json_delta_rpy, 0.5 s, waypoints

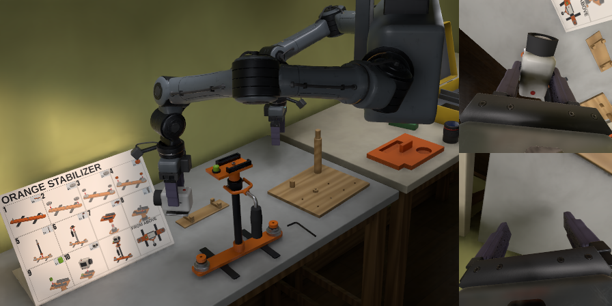R 395 -309 104, 0 0 -100, 0 100 0, 94. L 549 334 230, 0 0 -100, 7 -100 0, 50. Base. Camera 37 1618 1049, 24 -86 -46, -97 -24 -6

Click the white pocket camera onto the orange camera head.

{"right": {"position": {"x": 0.0, "y": 0.2, "z": 0.0}}, "left": {"position": {"x": -31.5, "y": -19.1, "z": 103.6}, "rotation": {"roll": -0.2, "pitch": 0.2, "yaw": -54.7}, "grip": 0.43}, "base": {"forward": 0.0, "left": 0.1, "turn_left": 0.0}}
